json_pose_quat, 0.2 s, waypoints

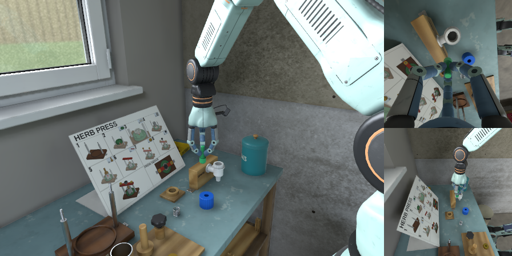R 469 -113 142, 0 0 -100, -73 68 1, 7, tips 0 -12 146, 10 6 147, -10 6 147. Base. Camera -55 407 495, 69 -63 -35, -68 -74 -2
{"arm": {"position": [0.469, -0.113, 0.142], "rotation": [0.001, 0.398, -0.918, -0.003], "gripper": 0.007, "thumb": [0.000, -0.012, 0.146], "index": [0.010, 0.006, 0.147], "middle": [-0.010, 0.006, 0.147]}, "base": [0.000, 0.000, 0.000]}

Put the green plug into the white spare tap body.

{"arm": {"position": [0.455, -0.145, 0.143], "rotation": [0.002, 0.370, -0.929, -0.001], "gripper": 0.000, "thumb": [0.000, -0.004, 0.142], "index": [-0.002, -0.001, 0.140], "middle": [0.003, -0.002, 0.139]}}
